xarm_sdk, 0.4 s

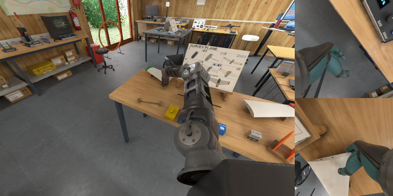R 71 -1022 54, 5 -94 -35, -1 35 -94, 42, tips 15 19 124, 21 76 125, 4 76 125, -12 76 122. L 516 190 131, 82 -46 -34, 30 -17 94, 44, tips 15 -18 124, 21 -77 125, 4 -76 125, -12 -77 122. Base. Head -85 41. Camera 167 -84 624, 6 -75 -65, -100 -8 0
right.set_servo_cartesian([70.5, -1021.8, 54.1, -110.2, 0.4, -177.1])
right.set_gripper_position(372)
right.move_thumb(15.0, 18.6, 124.3)
right.move_index(20.9, 75.5, 125.1)
right.move_middle(4.1, 75.7, 125.2)
right.move_ring(-12.4, 75.9, 121.8)
left.set_servo_cartesian([515.9, 189.7, 131.3, 110.1, -0.1, 60.7])
left.set_gripper_position(387)
left.move_thumb(15.0, -17.7, 124.1)
left.move_index(20.9, -76.6, 125.2)
left.move_middle(3.8, -76.2, 125.1)
left.move_ring(-12.3, -77.2, 121.7)
base.move(0.0, 0.0, 0.0)
head.move(-85.3, 40.8)

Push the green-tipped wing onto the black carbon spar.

right.set_servo_cartesian([63.8, -1027.9, 52.9, -110.2, 0.4, -177.1])
right.set_gripper_position(371)
right.move_thumb(15.1, 18.3, 124.3)
right.move_index(20.9, 74.7, 125.2)
right.move_middle(4.1, 75.9, 125.2)
right.move_ring(-12.4, 75.8, 121.8)
left.set_servo_cartesian([515.8, 189.6, 131.2, 110.1, -0.1, 60.7])
left.set_gripper_position(385)
left.move_thumb(15.1, -17.6, 124.1)
left.move_index(20.8, -76.0, 125.0)
left.move_middle(3.8, -75.6, 125.2)
left.move_ring(-12.3, -77.3, 121.7)
